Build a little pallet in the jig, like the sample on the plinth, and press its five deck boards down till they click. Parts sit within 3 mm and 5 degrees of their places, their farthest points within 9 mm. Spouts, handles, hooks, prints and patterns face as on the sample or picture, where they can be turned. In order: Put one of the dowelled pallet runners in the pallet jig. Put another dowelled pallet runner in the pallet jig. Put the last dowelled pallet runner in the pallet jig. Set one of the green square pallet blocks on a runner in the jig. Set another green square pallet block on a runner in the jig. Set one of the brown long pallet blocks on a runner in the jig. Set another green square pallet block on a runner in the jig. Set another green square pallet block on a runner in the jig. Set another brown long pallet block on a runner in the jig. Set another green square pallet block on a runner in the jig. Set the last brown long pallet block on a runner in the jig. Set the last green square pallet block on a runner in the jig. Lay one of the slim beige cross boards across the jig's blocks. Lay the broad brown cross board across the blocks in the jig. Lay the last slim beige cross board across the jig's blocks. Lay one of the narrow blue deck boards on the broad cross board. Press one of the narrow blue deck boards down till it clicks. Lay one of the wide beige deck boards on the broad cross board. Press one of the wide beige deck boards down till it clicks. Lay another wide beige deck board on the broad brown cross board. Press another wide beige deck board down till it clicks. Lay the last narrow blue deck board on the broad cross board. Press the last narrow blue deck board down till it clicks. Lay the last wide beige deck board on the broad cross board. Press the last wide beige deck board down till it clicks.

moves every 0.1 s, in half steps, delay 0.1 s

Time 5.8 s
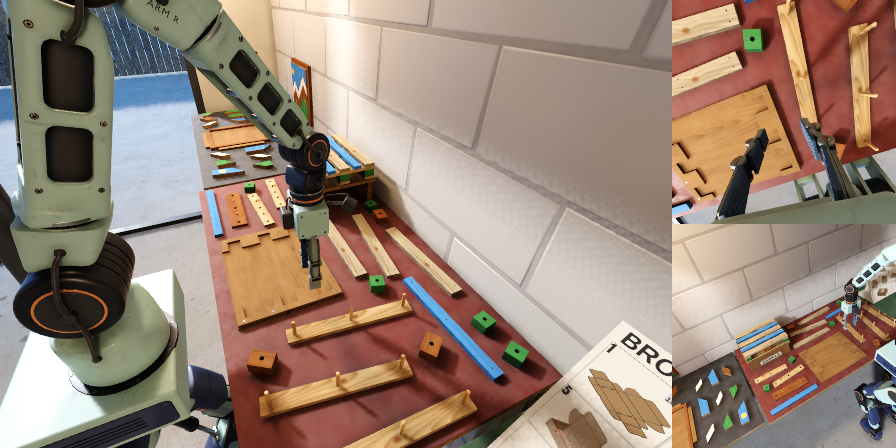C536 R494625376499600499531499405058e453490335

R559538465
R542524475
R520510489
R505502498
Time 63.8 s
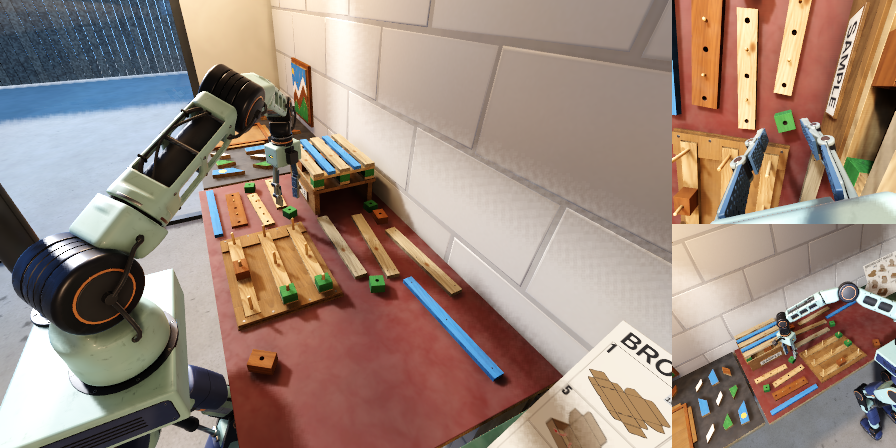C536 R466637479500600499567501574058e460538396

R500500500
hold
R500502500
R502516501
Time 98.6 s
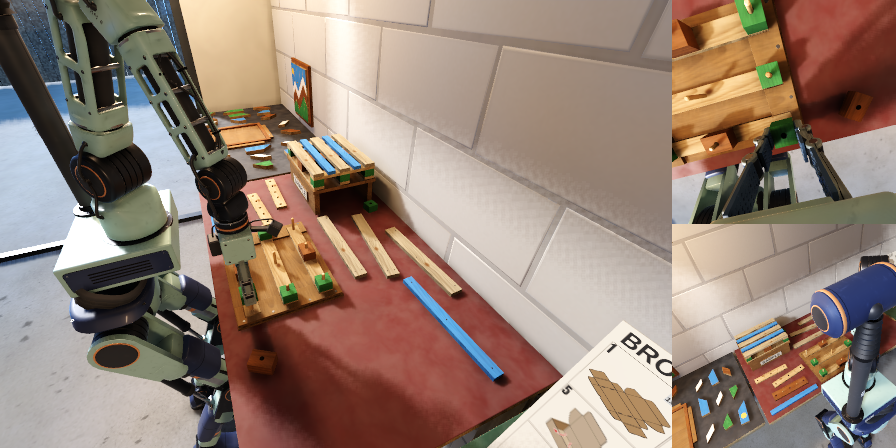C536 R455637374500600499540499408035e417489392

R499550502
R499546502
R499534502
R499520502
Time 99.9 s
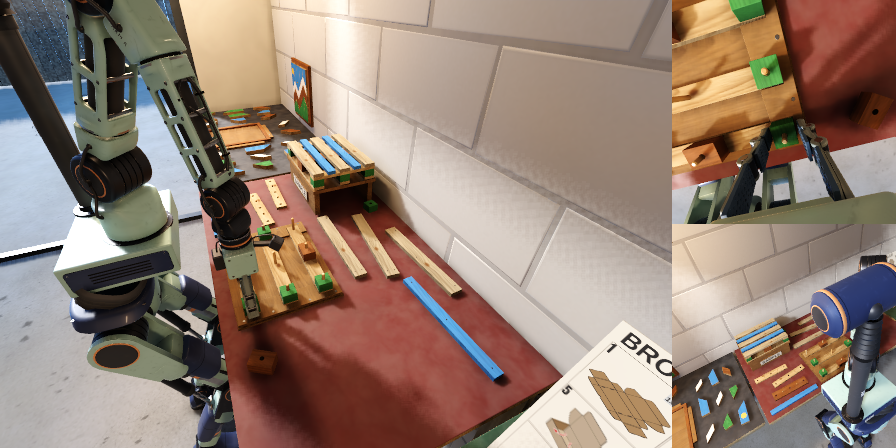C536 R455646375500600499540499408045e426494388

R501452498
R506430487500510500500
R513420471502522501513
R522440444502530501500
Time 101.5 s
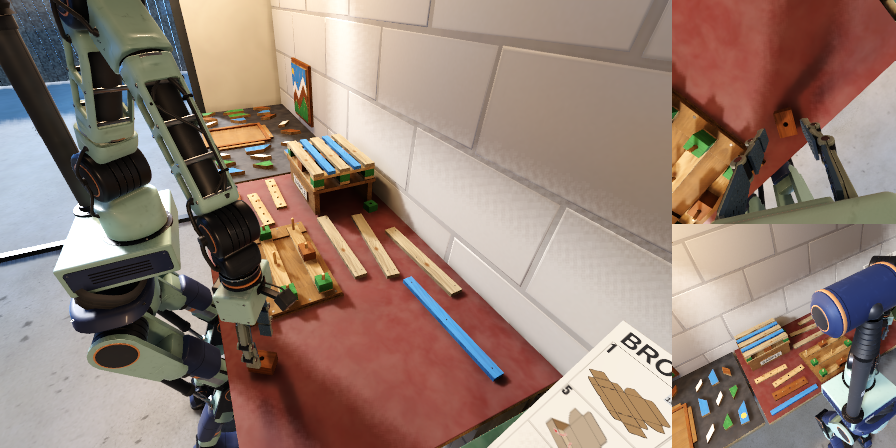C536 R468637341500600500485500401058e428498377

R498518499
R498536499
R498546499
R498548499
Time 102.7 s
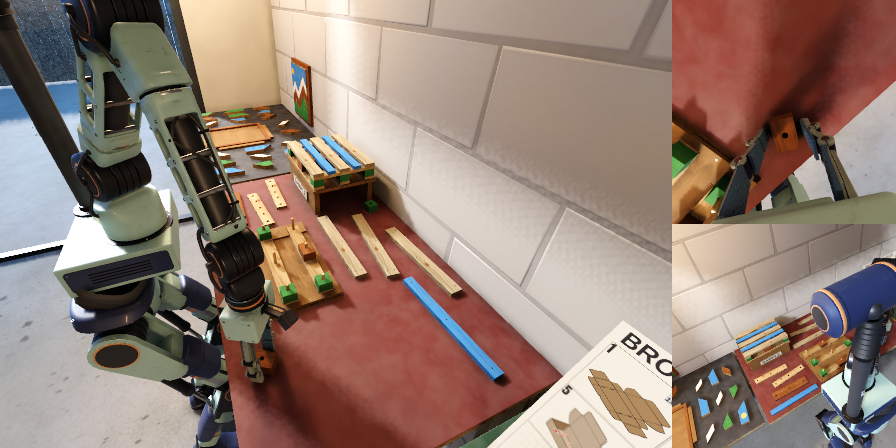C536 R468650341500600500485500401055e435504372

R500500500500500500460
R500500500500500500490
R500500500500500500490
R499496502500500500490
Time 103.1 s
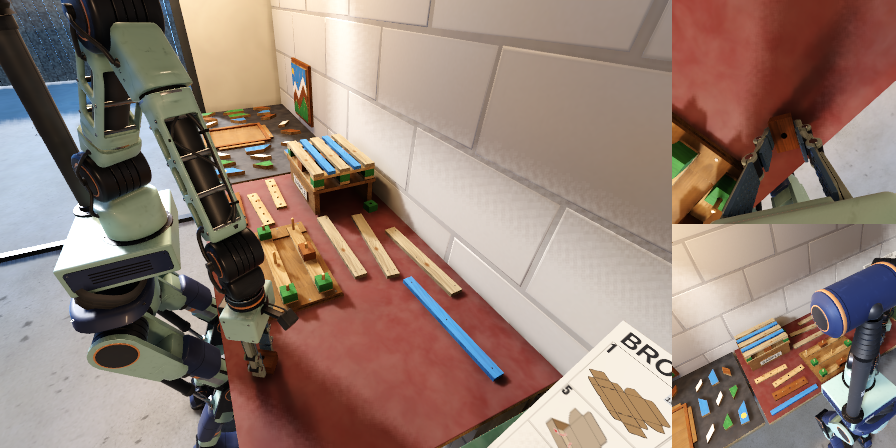C536 R468650341500600500485500401035e435504372

R499476502500502500500
R498452504500506500500
R498430519500518500500
R498420540499530502500
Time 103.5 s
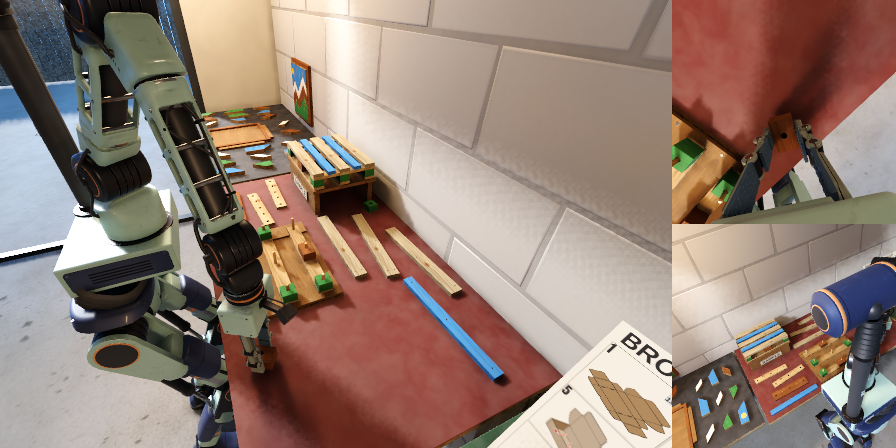C536 R468644341501600500483500401035e432501375

R496428564499536502500
R493446580502536501500
R492462593502536501500
R492476597501536503500
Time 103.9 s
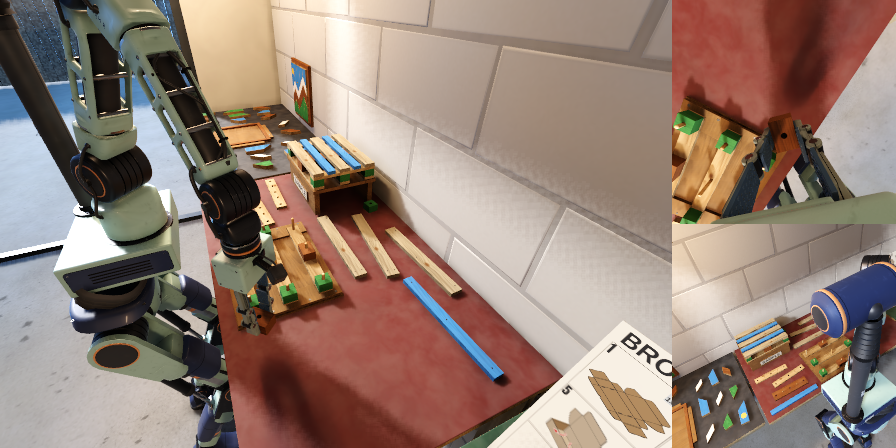C536 R467629354501600499459500409035e422492389

R493488600501536503500
R493494600502538501500
R493498602502538501500
R493500602502536501500
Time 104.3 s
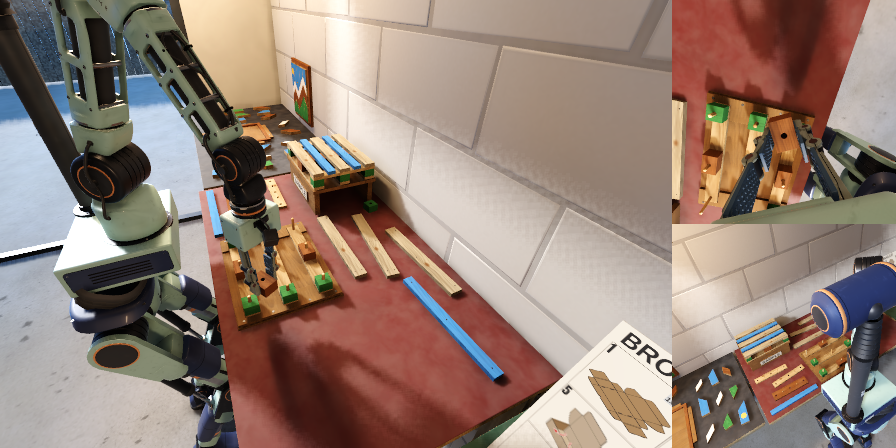C536 R465626375500600499436499423035e414488398

R493502600502536501500
R492502599500538500500
R492504599501538498500
R491508594503534499500
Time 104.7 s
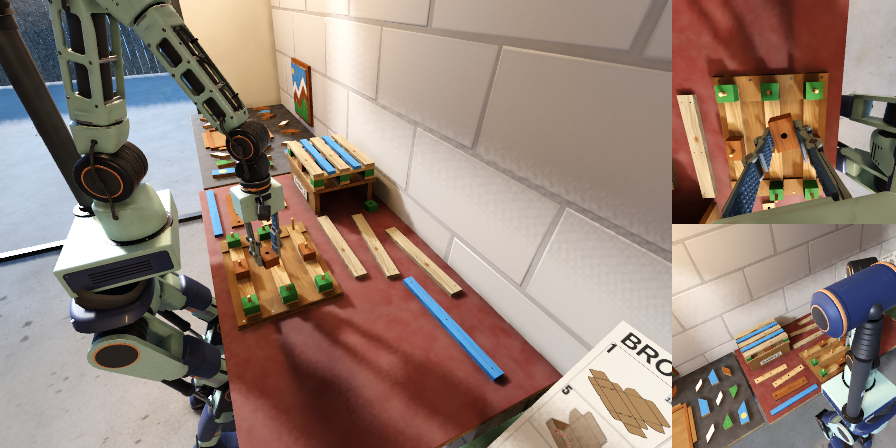C536 R464626397500600499418499443035e410487404

R495514572502524501500
R498520545502514501500
R499516522
R499506506
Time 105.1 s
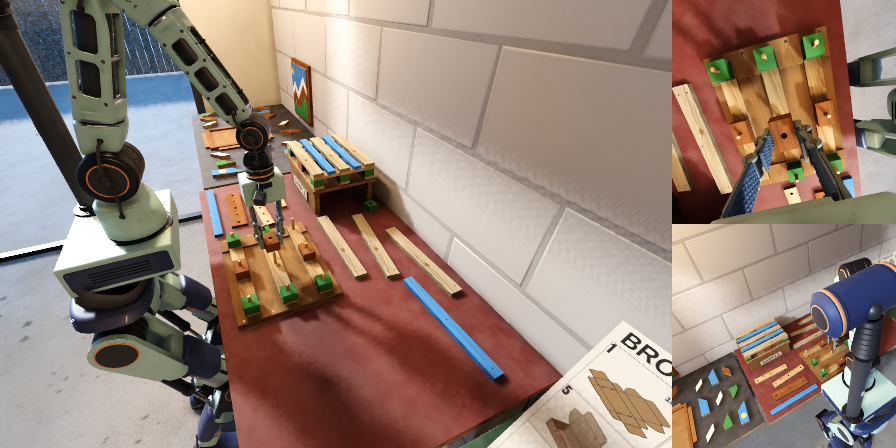C536 R463629413500600499409500459035e412488409

hold
hold
hold
hold
R504512500
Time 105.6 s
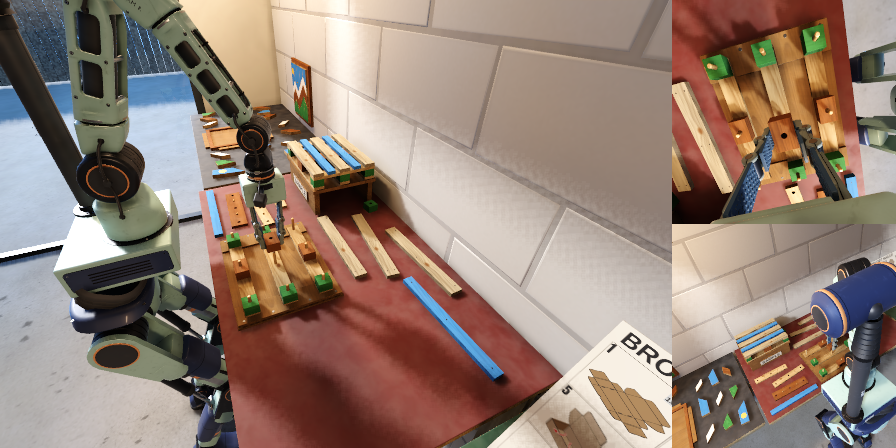C536 R463630414500600500408500460035e412488409

R506524501
R504518502
R502506501
hold
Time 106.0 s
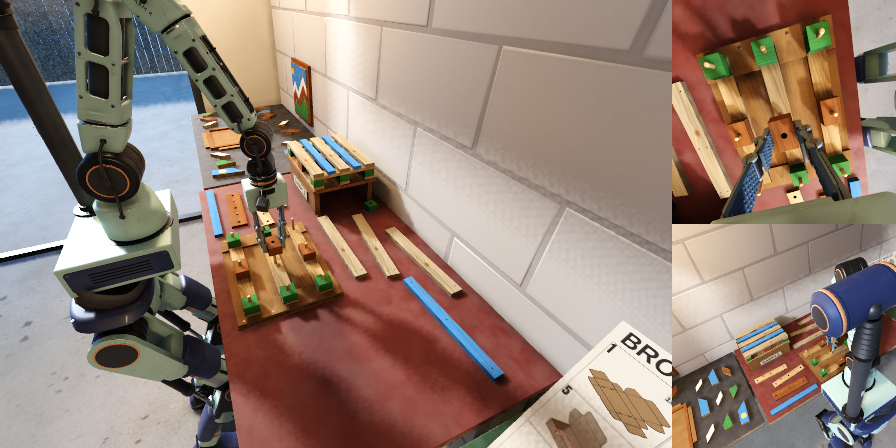C536 R464633414500600500408500460035e416489410

hold
R498508499
R499518497502502501500
R499526497
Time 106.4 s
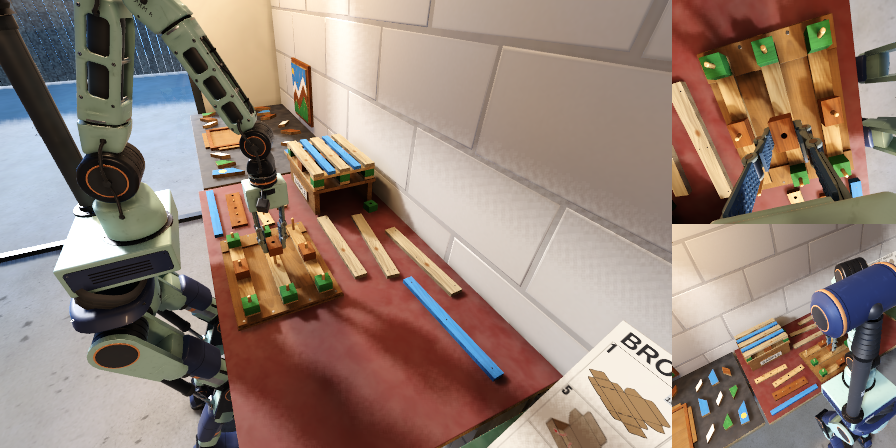C536 R464634414500600500408500460035e417489411

R500530500
R500542500
R500552500
R500550500
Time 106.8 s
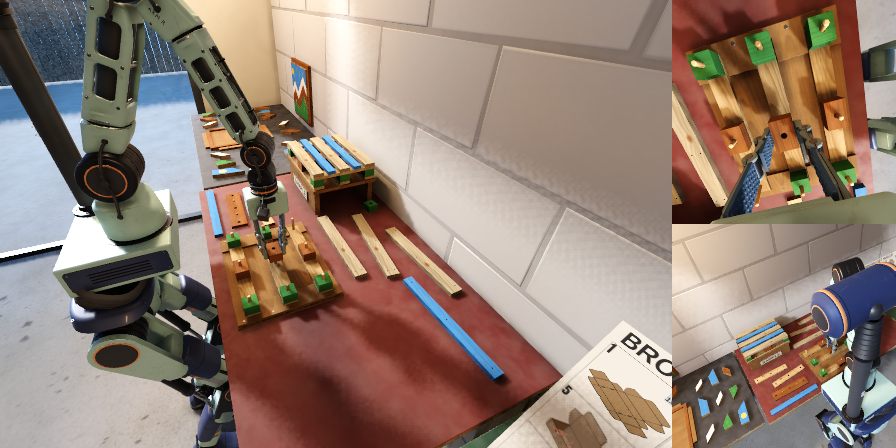C536 R463640414500600501408500461035e423492412

R500538500
R500522500
hold
hold
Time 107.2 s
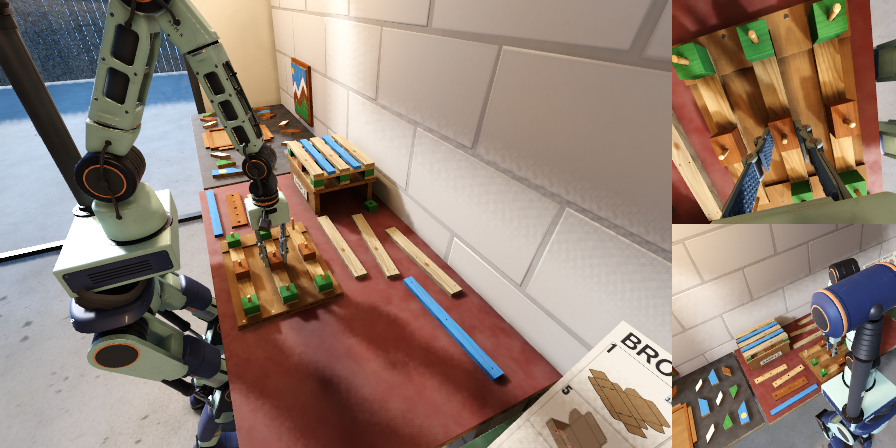C536 R463646414500600501408500461035e430495412

R501506498500500500510
R501500498
hold
R499492502
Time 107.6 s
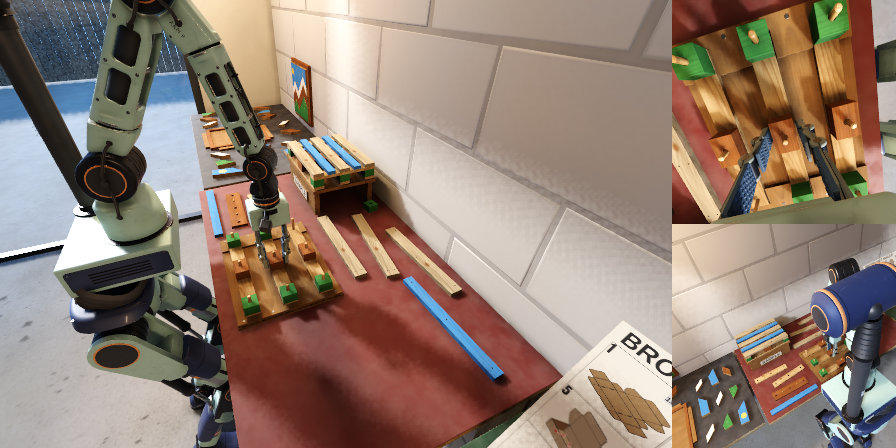C536 R464646414500600501408500461045e430495412

R499474502
R504448502
R514426513502498501500
R528418530503496503523
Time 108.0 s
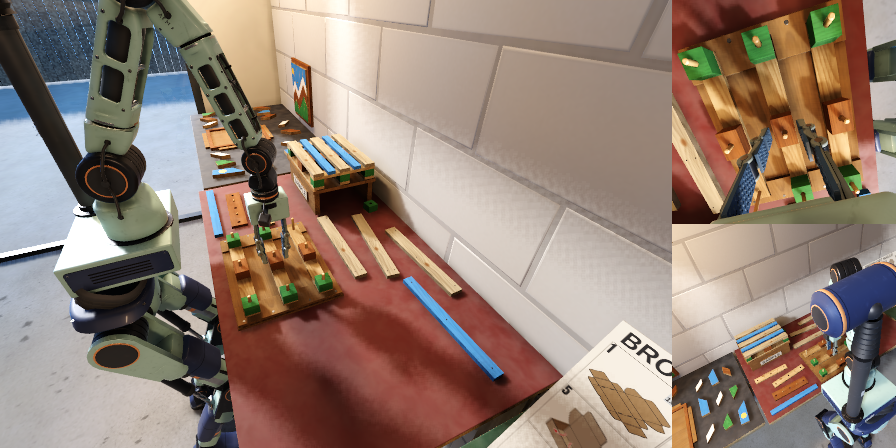C536 R464640414500600501408500461045e424492412

R550442550503496503500
R569470567503496503500
R576492577505496504500
R579500578505496502500
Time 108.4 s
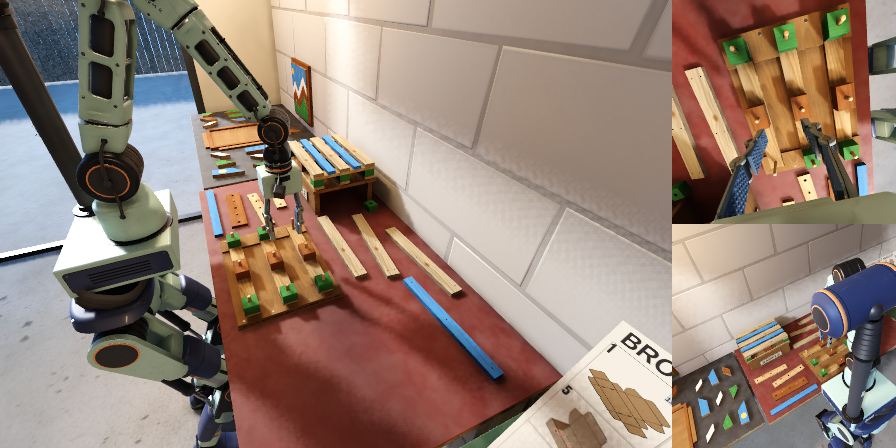C536 R473628423498600503409499458067e419490413

R577502578506498501500
R578500580504498500500
R579500578504496500500e556538527
R577500578506496501500
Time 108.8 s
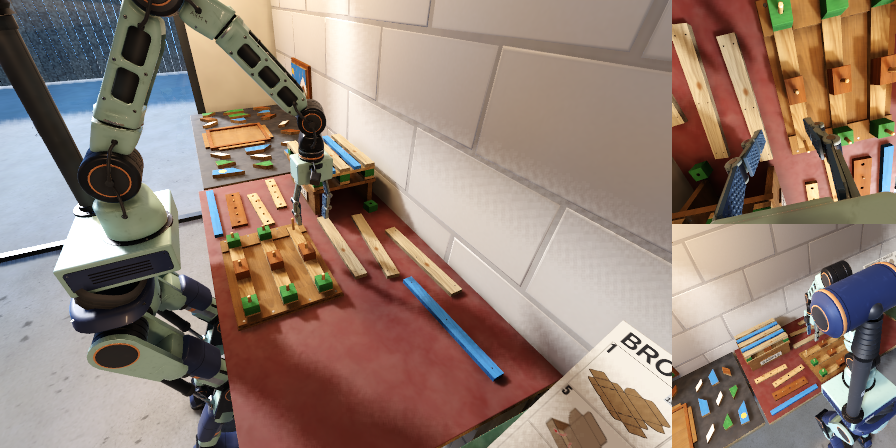C536 R490627440496600506410499456068e431497421

R576502575506496501500
R576502577506496501500
R577500578506496501500
R578500576506498501500
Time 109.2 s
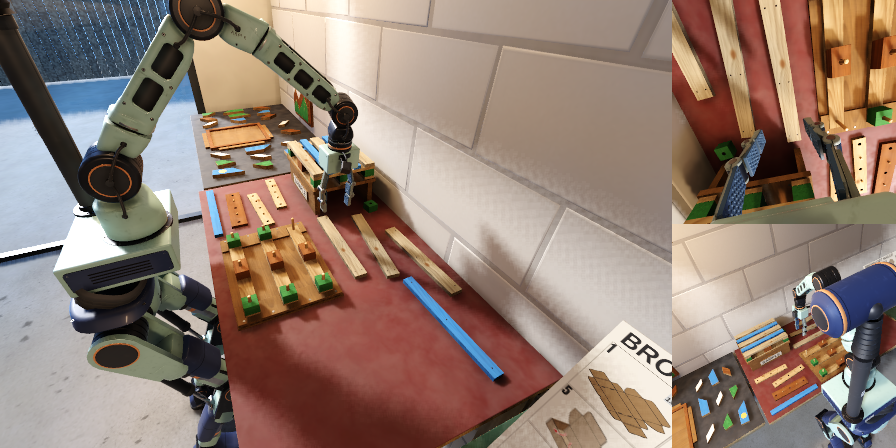C536 R507628457494599509412499453068e444508427

R578500576504498500500
R577504578504496500500
R573516573506496501500
R568532565506496501500
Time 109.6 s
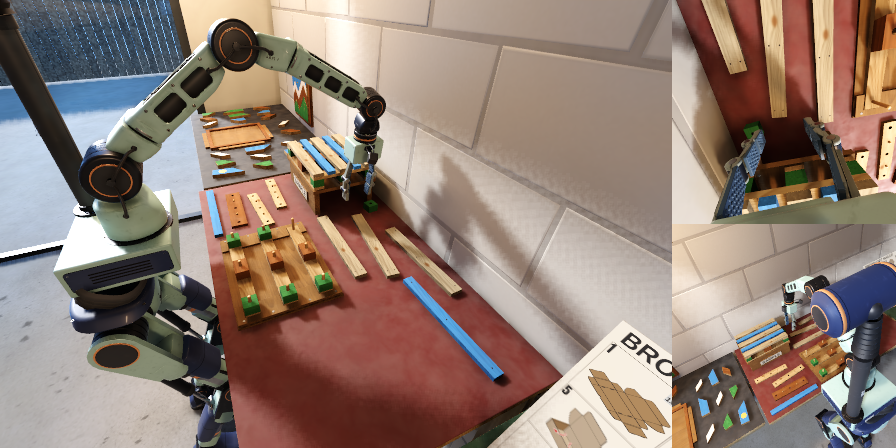C536 R524628473492599511413499451068e455523434

R547546542
R523548521505498498500
R508528508
hold
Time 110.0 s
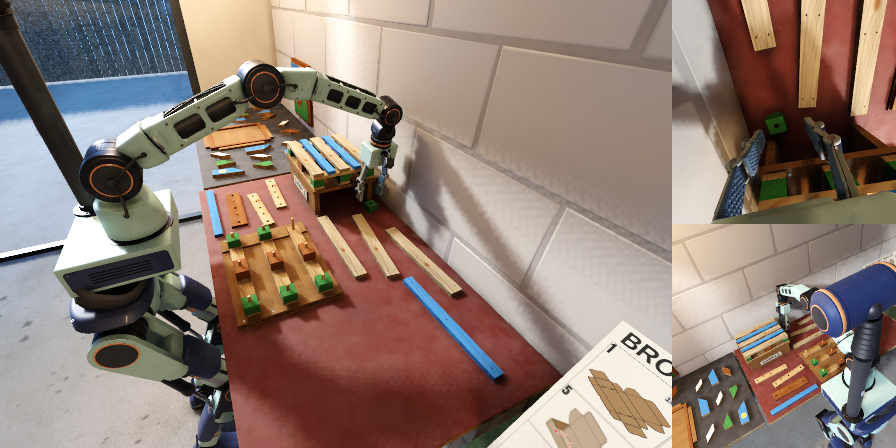C536 R534636483490599514414499449068e464542439

hold
R501500498
hold
hold
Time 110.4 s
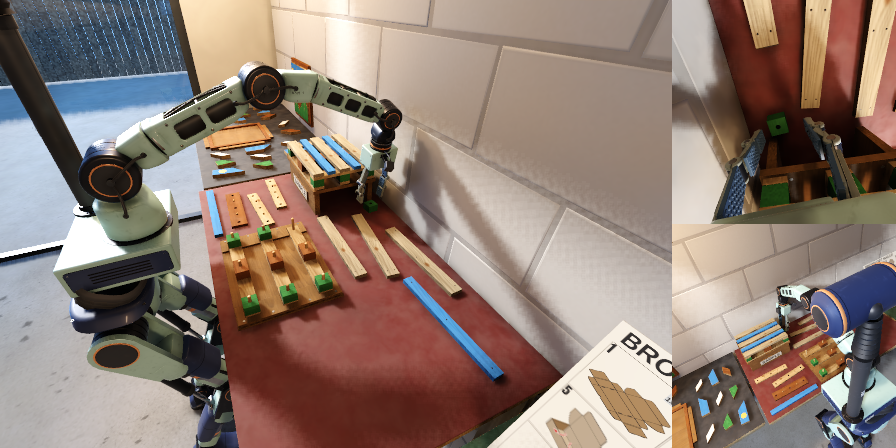C536 R534638483491598515414500449068e464541439

R499516502500502500500
R498534504
R498546505
R497546507
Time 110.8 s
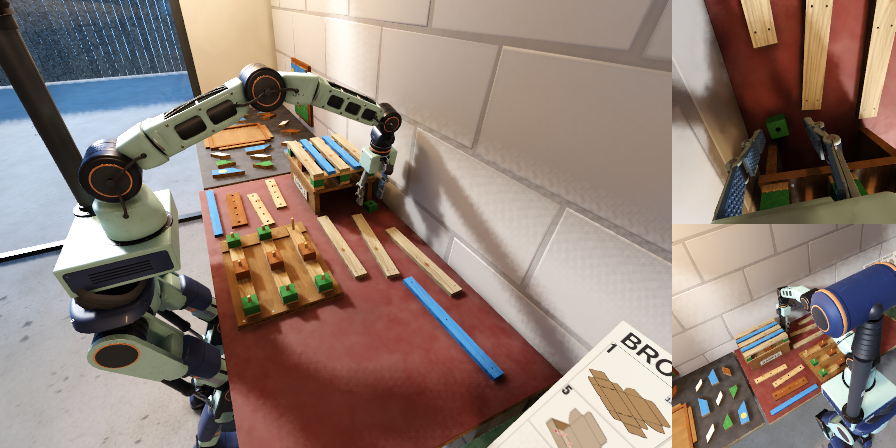C536 R534641484491598515414500450068e464543439

R498536505
R498524504
hold
hold
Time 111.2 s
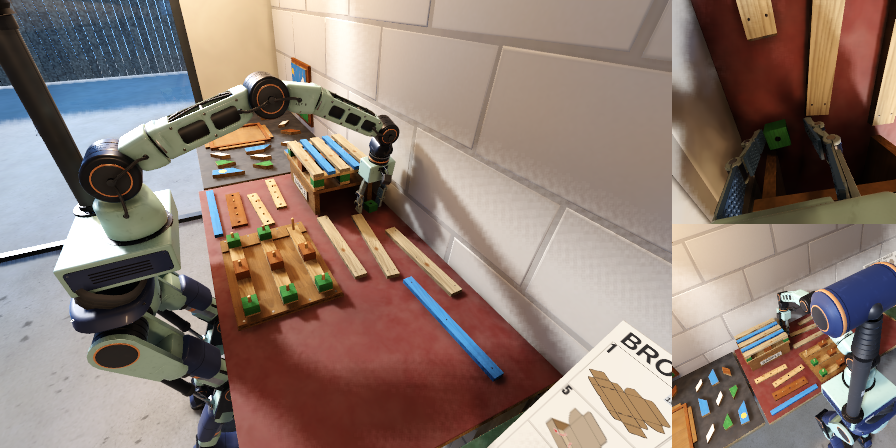C536 R533649485491598515414500449068e465547440

R500500500500500500460
R500500500500500500460
R500500500500500500460
R500500500500500500460
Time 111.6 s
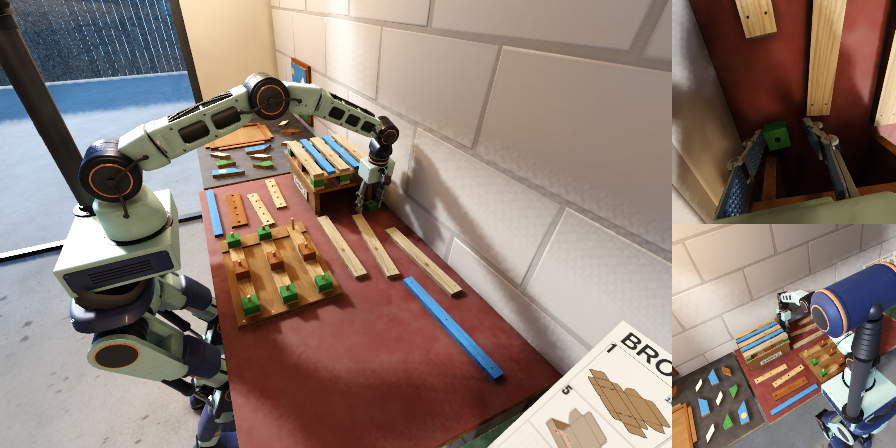C536 R533649485491598515414500449059e465547440

R500500500500500500460
R500500500500500500464
hold
hold
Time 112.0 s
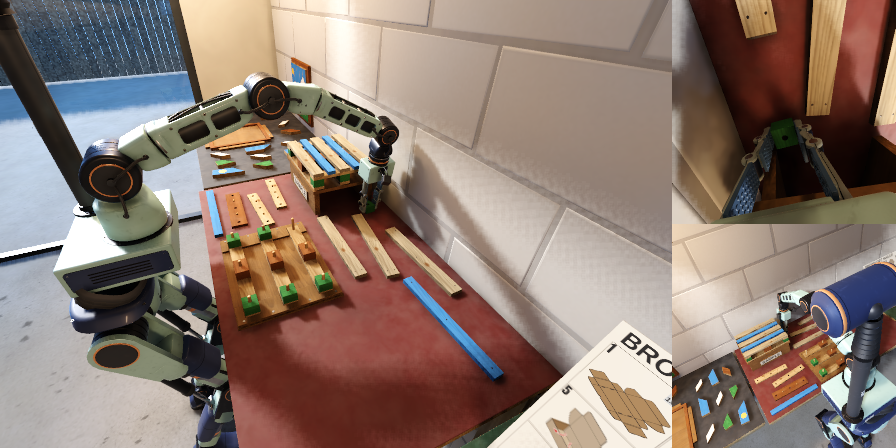C536 R533649485491598515414500449035e465547440

R500496500
R500474500
R500446500
R500414500500502500500
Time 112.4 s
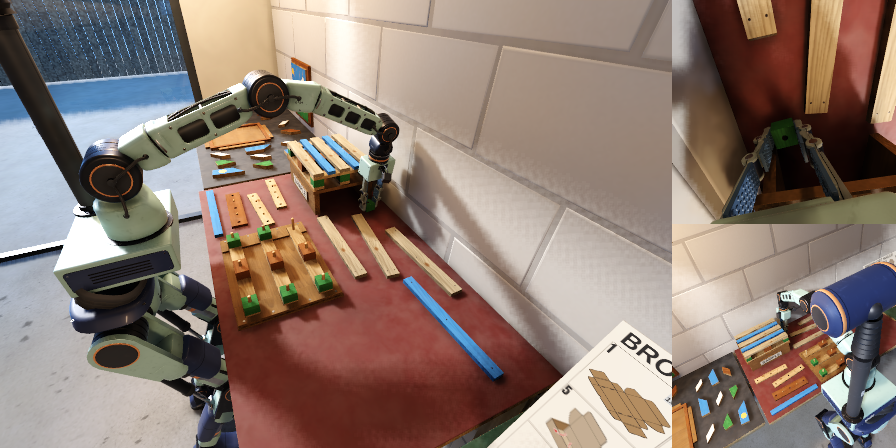C536 R533646485491598515414500450035e465546440

R498398499
R495390498499502502500
R493388497497504501500
R490390493
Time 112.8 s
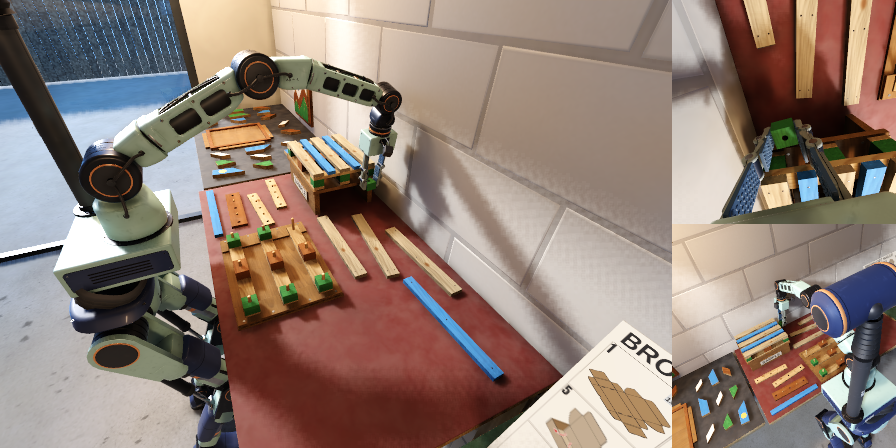C536 R533623484492598515413500451035e461536439

R484390491499502502500
R473396486501502503500
R461406481500502500500
R436436467500502500500
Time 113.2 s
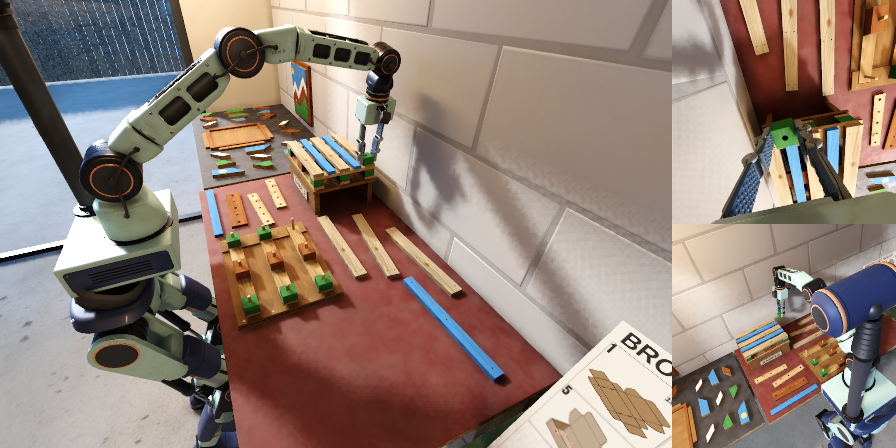C536 R528600482492598515412500453035e455525436

R413466455499504502500
R403488447
R401496446499502502500
R401500446499502502500
